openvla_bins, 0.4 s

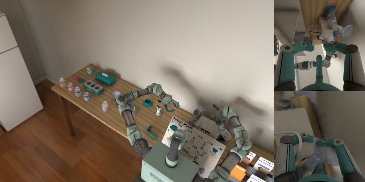R 652 209 1706, 1 28 96, 99 -17 3, 24, tips 0 -23 132, -3 0 130, -29 17 136. L 309 139 1659, 70 66 26, 16 -50 85, 31, tips 0 24 133, 20 -12 133, -20 -12 133. Base. Camera 1468, 1 -75 -67

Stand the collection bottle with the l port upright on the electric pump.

129 128 127 130 130 130 15 128 128 128 128 128 128 128 128 128 128 128 128 128 128 128 57 128 128 128 128 128 128 128 128 128 128 128 128
